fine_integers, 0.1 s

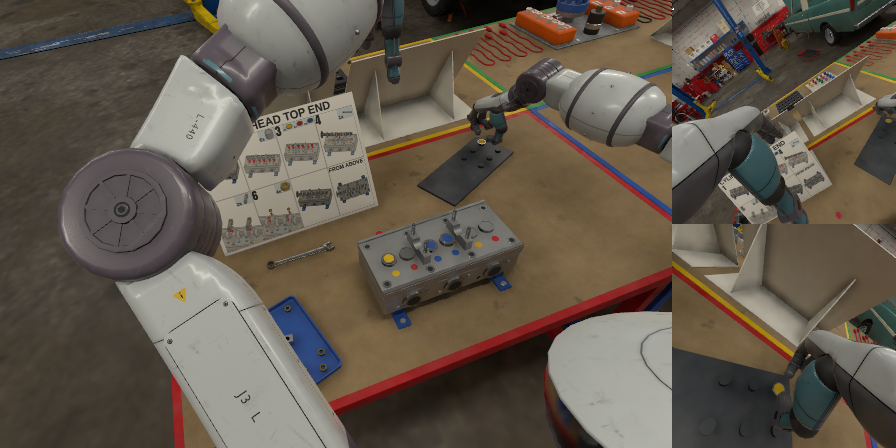R 970 -427 29, -1 0 -100, 99 11 -1, 13, tips 24 35 133, 26 82 135, 9 54 93. L 804 -16 438, 0 0 -100, -100 0 0, 119, tips 22 14 152, 30 -130 154, 6 -130 154. Base. Camera 169 248 752, 66 -16 -73, -32 -94 -9
97035,-42722,2903,-20868,-23415,138,1287,2399,3470,13295,2573,8157,13522,876,5438,9267,80418,-1617,43770,-22214,22213,-1,11900,2153,1356,15193,2991,-12963,15359,581,-13016,15447,0,0,0

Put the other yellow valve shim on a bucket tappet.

97108,-42564,2088,-20869,-23416,137,1293,2404,3464,13288,2549,8144,13521,877,5451,9200,80444,-1627,43744,-22216,22213,5,11900,2153,1356,15193,2991,-12963,15359,581,-13016,15447,1,-17,-3
